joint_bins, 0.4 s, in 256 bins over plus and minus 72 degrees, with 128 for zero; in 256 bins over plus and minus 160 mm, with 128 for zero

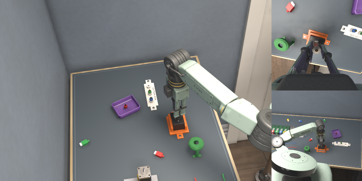R joints -50 107 79 114 70 93 103, 651 -74 101, 0 0 -100, 19 -98 0, 24. Torso joints 588. Base. Camera 894 790 1190, -7 -67 -74, -98 19 -8

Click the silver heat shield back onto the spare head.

128 127 130 129 130 127 128 0 128 128 128 128
